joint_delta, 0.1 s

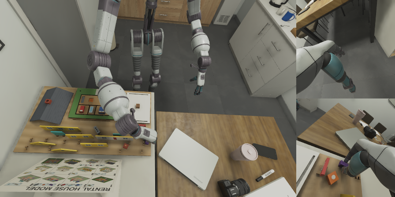R joints 43 23 -29 71 62 -69 -53, 744 -152 786, 0 0 -100, 41 91 0, 7, tips 22 39 154, 23 79 155, 9 54 92. L joints -25 28 6 109 29 -46 7, 304 390 621, -14 -9 -99, -99 -3 15, 119, tips 22 14 152, 30 -130 154, 6 -130 154. Torso joints 555. Base. Camera 964 -267 1661, -49 17 -85, 20 98 8

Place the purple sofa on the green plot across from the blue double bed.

R500500500499500500500493t500504499i500496499m500500499
